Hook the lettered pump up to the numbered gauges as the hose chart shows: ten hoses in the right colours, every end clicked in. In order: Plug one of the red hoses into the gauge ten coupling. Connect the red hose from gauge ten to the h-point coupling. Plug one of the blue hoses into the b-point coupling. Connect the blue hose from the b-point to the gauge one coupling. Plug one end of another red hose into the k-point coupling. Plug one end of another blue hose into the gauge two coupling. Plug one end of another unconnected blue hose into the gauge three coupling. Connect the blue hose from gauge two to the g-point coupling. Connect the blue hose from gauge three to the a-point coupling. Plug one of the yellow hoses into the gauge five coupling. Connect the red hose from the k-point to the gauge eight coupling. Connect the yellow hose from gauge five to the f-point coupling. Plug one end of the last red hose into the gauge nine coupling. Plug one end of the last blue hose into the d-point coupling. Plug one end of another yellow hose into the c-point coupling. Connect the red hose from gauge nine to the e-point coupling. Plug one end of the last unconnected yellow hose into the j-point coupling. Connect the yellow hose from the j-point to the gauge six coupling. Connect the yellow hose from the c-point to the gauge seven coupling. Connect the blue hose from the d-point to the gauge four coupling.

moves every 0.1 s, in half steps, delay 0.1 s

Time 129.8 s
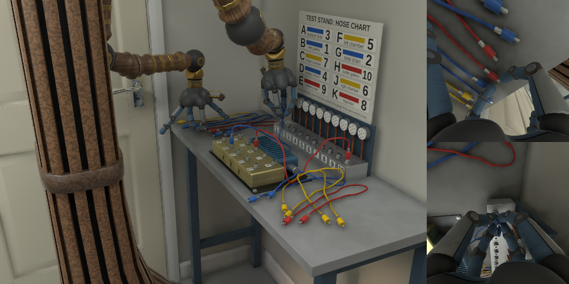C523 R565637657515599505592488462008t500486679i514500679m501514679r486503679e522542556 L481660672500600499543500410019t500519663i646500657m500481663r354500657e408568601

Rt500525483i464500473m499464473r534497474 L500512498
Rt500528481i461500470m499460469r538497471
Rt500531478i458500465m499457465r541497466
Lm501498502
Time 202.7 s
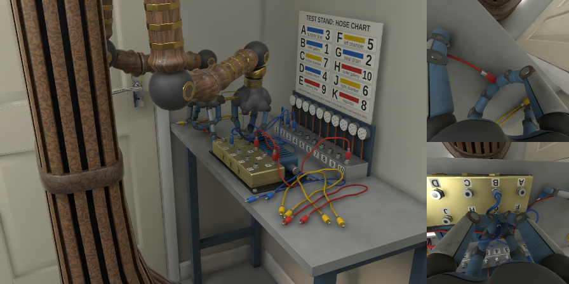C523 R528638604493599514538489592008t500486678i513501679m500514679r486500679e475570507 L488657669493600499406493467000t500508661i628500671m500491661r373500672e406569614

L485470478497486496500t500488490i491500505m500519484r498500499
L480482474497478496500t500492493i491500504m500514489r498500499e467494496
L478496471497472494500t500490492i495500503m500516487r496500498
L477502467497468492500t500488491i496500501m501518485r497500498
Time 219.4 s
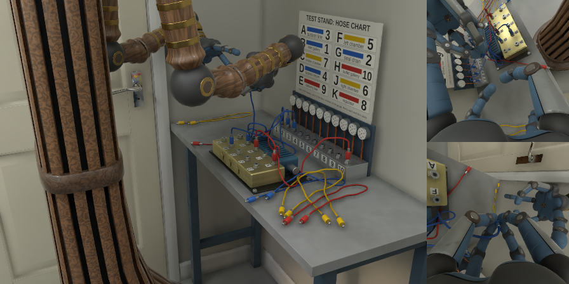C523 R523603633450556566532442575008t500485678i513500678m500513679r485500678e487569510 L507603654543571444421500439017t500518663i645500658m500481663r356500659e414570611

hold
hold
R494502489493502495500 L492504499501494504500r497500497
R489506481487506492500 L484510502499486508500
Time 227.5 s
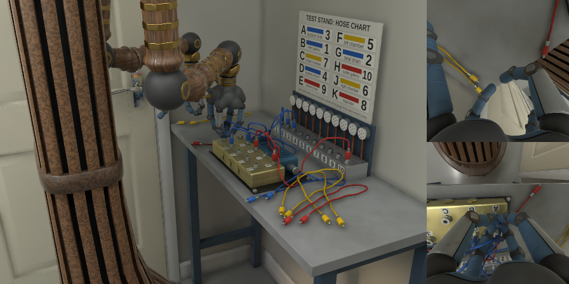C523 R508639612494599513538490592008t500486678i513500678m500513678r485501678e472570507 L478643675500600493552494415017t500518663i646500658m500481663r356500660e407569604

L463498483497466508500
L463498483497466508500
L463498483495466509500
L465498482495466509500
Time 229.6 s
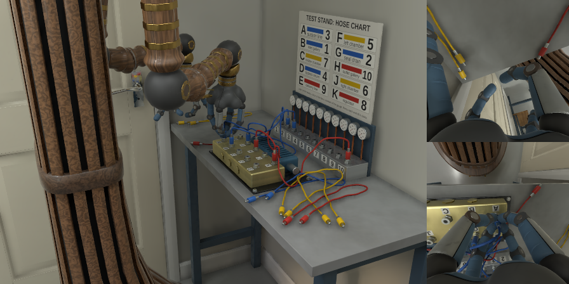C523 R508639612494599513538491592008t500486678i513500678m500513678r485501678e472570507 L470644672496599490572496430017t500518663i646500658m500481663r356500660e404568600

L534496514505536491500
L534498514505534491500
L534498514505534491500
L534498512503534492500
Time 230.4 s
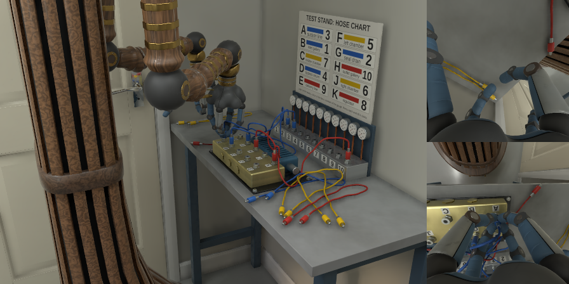C523 R508639612494599513538491592008t500486678i513500678m500513678r485501678e472570507 L487643679505600496524495403017t500518663i646500658m500481663r356500660e411569607

L534498514503534492500
L534496514505534491500
L532498512505534491500
L532498514505534491500
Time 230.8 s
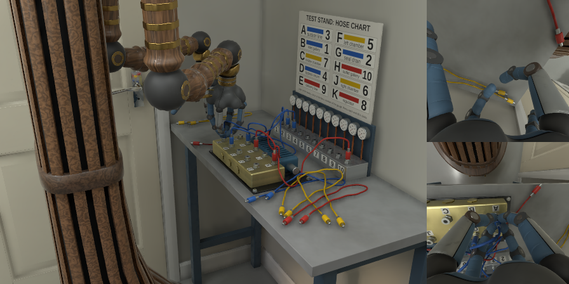C523 R508639612494599513538491592008t500486678i513500678m500513678r485501678e472570507 L495643682509599496496496400017t500518663i646500658m500481663r356500660e415570610

L532496514503532492500
L525498509503526494500
L521498505503520494500
L510502503501512496500
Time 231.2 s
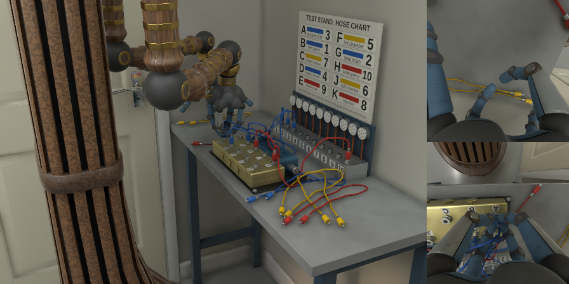C523 R508639612494599513538491592008t500486678i513500678m500513678r485501678e472570507 L502643685514599495473499404017t500518663i646500658m500481663r356500660e420570612

L502504500
L500502498
hold
hold
R500496498t500522485i468500476m500467476r532500477 L491498493500492502500
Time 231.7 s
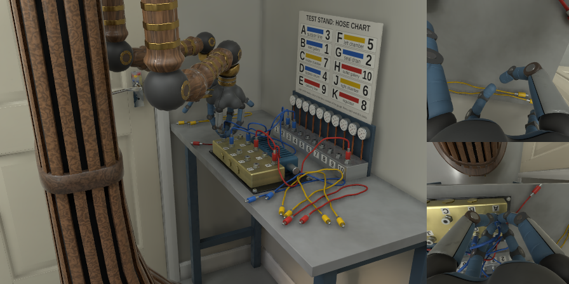C523 R508639612494599513538491592008t500486678i513500678m500513678r485501678e472570507 L503644686515599495470500405017t500518663i646500658m500481663r356500660e421570613

Rt500508496i488500494m500488494r512500494 L481498490499482504500
R500498498t500499500i501500500m500501500r499500500 L472498486497474506500
Rt500499500i501500500m500501500r499500500 L467498482497470506500
R499488496t500499499i501500499m500502499r499500499 L465498482497466506500
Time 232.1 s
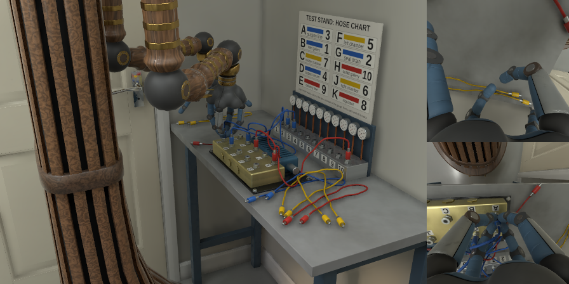C523 R508638612494599513538490592010t500484679i514500679m500514679r484500679e472570507 L499644684513599496482498402017t500518663i646500658m500481663r356500660e418570611

R499472496t500499499i501500499m500502499r498500499 L463498483497464508500
R501454494t500495499i506500499m500507499r495500499 L463498483497466508500
R501440490500500502500t500488500i513500500m500512500r489500500 L463496483497466508500
R504424487502500502500t500484501i517500501m500516501r484500501 L463498481495466509500
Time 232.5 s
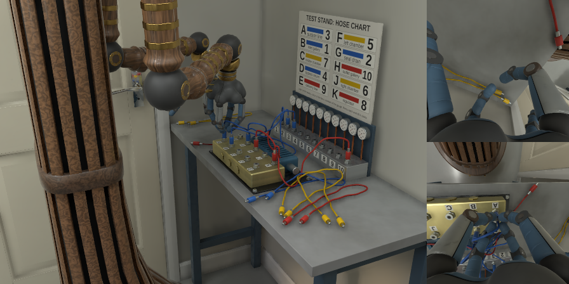C523 R508632612494599513538490592016t500482678i516500678m500517678r482500678e472570506 L491644681508600496509496400017t500518663i646500658m500481663r356500660e413570608

R508412485504498503500t500486501i516500501m500515501r485500501 L463496481495466509500
R516410482513496508500 L463498481497464508500
R522414481522492515500 L463498483497464508500
R522426481527490519500e487500496 L463496483497466508500
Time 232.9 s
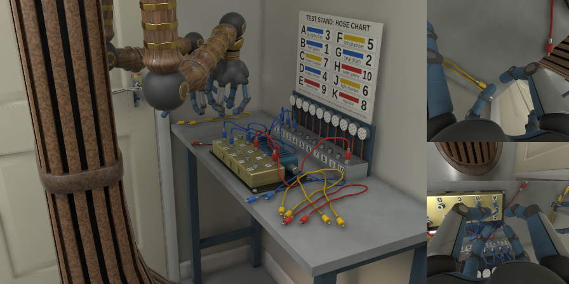C523 R511614609491598519537486592049t500465679i534500679m500534679r466500679e471570505 L483644677503600495536494407017t500518663i646500658m500481663r356500660e409569605

R524436483529490518500 L463498483497466508500e483498492
R526436484531490518500 L463498483495466509500
R524440485531490518500 L463498483495466509500
R524442485531490518500 L463498483497466508500
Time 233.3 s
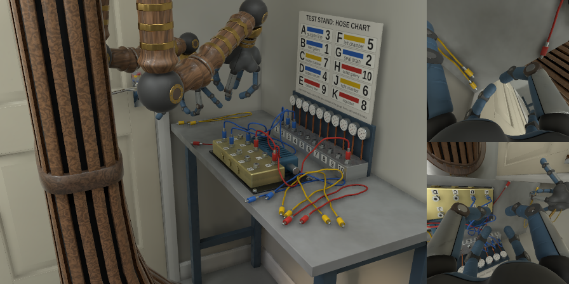C523 R515598606477590538533470590052t500464679i536500679m500536679r464500679e469570504 L474643674498600492560495420017t500518663i646500658m500481663r356500660e405568602

R524442485531488518500 L463498483497466508500
R522442485531488520500 L463498483497466508500
R522444485531490520500 L465498482497468506500
R522448485527490519500 L472498486497474506500
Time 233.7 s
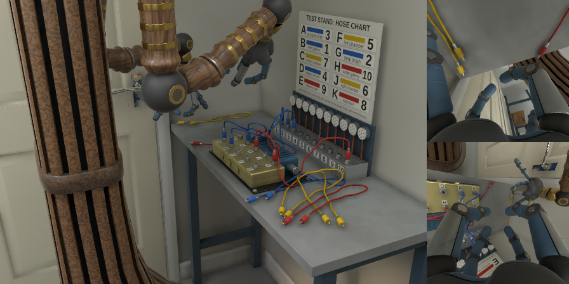C523 R520585604462575555531454583052t500464679i536500679m500536679r464500679e471570504 L466643670495599489580498440017t500518663i646500658m500481663r356500660e403568599

R518454487524492515500 L478498489497480504500
R515464492520494511500 L487502494498488502500
R511474492513496508500 L494506497500496502500
R503486496509498505500
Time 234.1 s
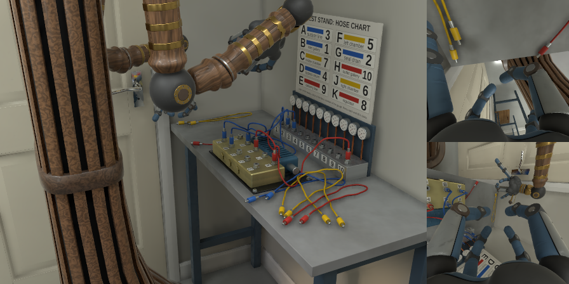C523 R524574602452559565532443576052t500464679i536500679m500536679r464500679e476570504 L461643668493599486588499453017t500518663i646500658m500481663r356500660e402567596

L498500498500500500500
hold
hold
hold
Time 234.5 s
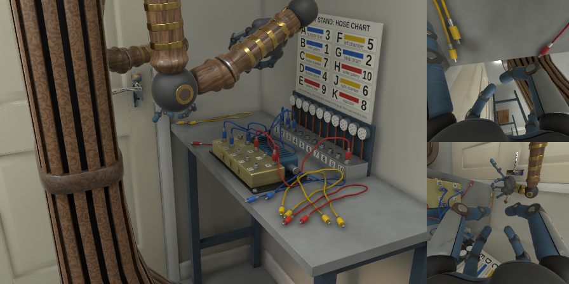C523 R525573602450556566532441574052t500464679i536500679m500536679r464500679e477570504 L461644668493599486589500454017t500518663i646500658m500481663r356500660e402567596

hold
R500500498
R498502498
hold
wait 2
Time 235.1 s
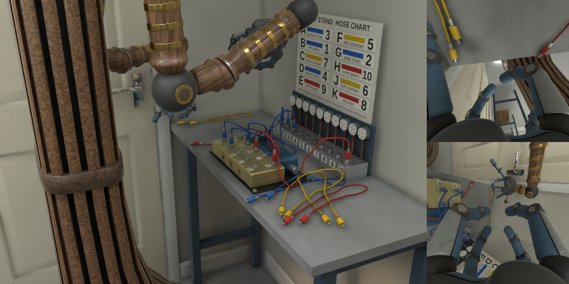C523 R525573602450556566532441574052t500464679i536500679m500536679r464500679e477570504 L461644668493599486589500454017t500518663i646500658m500481663r356500660e402567596

L508498503502508498500
L517498506501518496500
L525498509501526496500
L532498512503530494500
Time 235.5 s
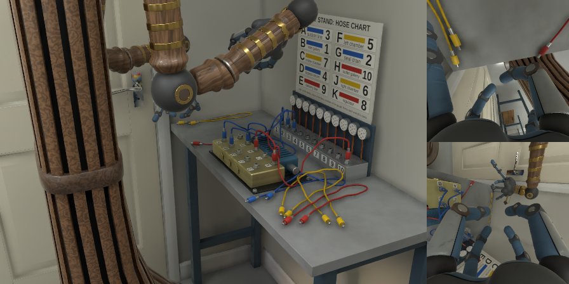C523 R525573602450556566532441574052t500464679i536500679m500536679r464500679e477570504 L464644669494599487584498446017t500518663i646500658m500481663r356500660e402567597

L534498514505534491500
L534498514505534491500
L534496514503534492500
L534496514503536492500
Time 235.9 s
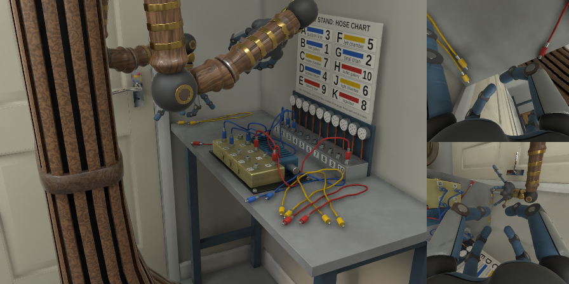C523 R525573602450556566532441574052t500464679i536500679m500536679r464500679e477570504 L472644673497600491567496426017t500518663i646500658m500481663r356500660e404568601

L534498514505536491500
L534498514505534491500
L536496513503534492500
L536498513503534492500
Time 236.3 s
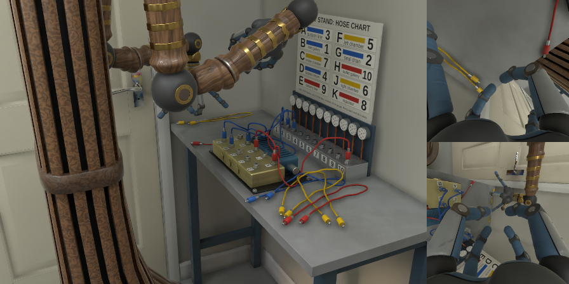C523 R525573602450556566532441574052t500464679i536500679m500536679r464500679e477570504 L480644676501600494543494410017t500518663i646500658m500481663r356500660e407569604

L534498514505534491500
L534496514505534489500
L534496514503536492500
L534498514503536492500
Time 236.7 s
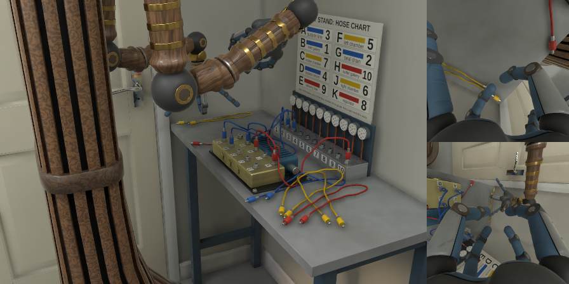C523 R525573602450556566532441574052t500464679i536500679m500536679r464500679e476570504 L488643680506600495517495402017t500518663i646500658m500481663r356500660e411570607

L534498514505534491500
L532498514505534491500
L534496514505534491500
L534496512503532492500
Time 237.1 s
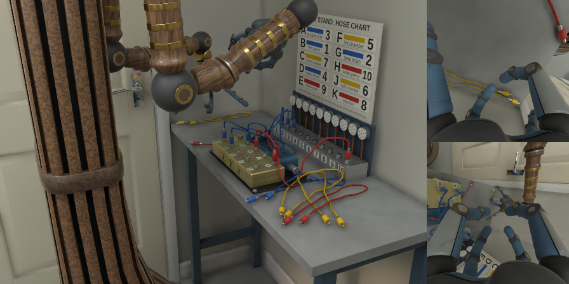C523 R525573602450556566532441574052t500464679i536500679m500536679r464500679e476570504 L497643683511599496489497401017t500518663i646500658m500481663r356500660e416570610

L525498509503526494500
L519498508503520496500
L511502505501510496500
L502504502500504498500
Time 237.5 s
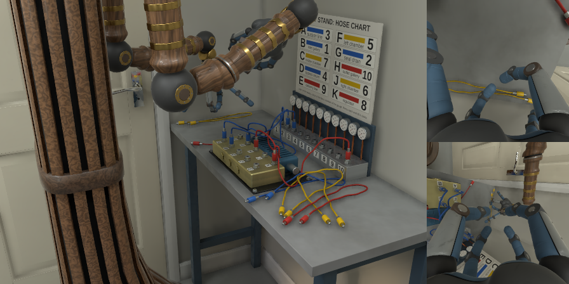C523 R525573602450556566532441574052t500464679i536500679m500536679r464500679e476570504 L503643685514599495470500404017t500518663i646500658m500481663r356500660e420570613

L498502498
hold
L500498498
hold
L498498498500498500500
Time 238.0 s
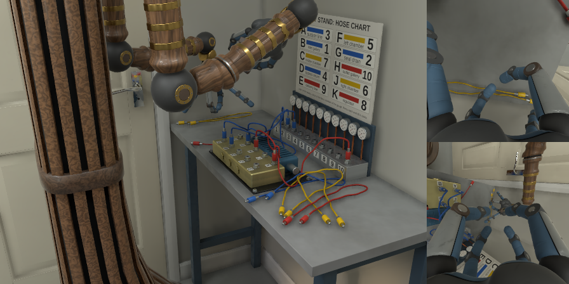C523 R525573602450556566532441574052t500464679i536500679m500536679r464500679e476570504 L503644685515599495470500405017t500518663i646500658m500481663r356500660e421570613

L489498495500492502500
L481498490499484504500
L472498486499474504500
L467498482497468506500
